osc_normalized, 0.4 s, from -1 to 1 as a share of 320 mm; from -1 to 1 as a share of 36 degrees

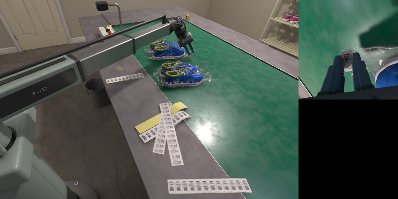R 1097 367 828, 48 -25 -84, -75 38 -54, 19. Camera 409 -478 1339, 30 68 -67, 91 -40 1

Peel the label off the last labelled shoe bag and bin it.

[-0.003, 0.004, 0.008, -0.201, -0.327, -0.165, 0.71]
